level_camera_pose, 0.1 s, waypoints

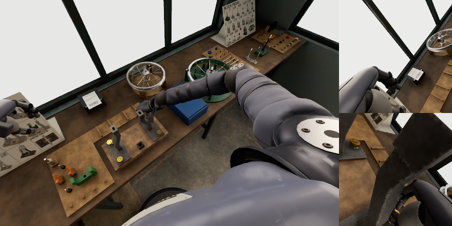R -130 706 428, -1 100 -1, -93 0 36, 3, tips 25 43 119, 24 59 124, 5 64 125, -10 43 56, -22 42 51. L -416 393 224, -4 98 21, 20 21 -96, 33, tips 15 -23 124, 24 -71 126, 6 -71 126, -10 -40 66, -21 -39 60. Base. Head -27 57. Camera 773, 0 84 55, 100 0 0
R467677357499600499407500536003t500500500i500500500m500500500r500500500l500500500 L396598306496598521520521404033t500500500i500500500m500500500r500500500l500500500 B500500500 E500500

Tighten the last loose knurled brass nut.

R469678358501600499407501537028t489480505i501506501m500506501r500499500l501500500 L396598306496598520521521404033t501501500i501500500 E501500
